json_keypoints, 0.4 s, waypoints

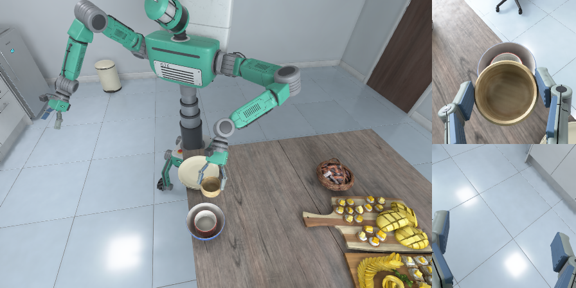R 624 -438 173, 71 -16 -68, -22 -97 0, 114. L 652 438 189, 73 8 -68, 10 -99 0, 75. Base. Camera 1097 630 860, -67 -27 -69, -38 92 2
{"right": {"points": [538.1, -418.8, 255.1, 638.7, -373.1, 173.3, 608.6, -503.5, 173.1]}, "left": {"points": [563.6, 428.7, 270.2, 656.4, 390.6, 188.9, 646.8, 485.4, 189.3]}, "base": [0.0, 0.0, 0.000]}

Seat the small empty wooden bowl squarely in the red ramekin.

{"right": {"points": [538.2, -416.2, 256.5, 638.7, -370.5, 174.3, 608.2, -501.7, 174.6]}, "left": {"points": [563.2, 431.4, 269.4, 655.3, 400.5, 188.4, 647.3, 480.1, 188.5]}}
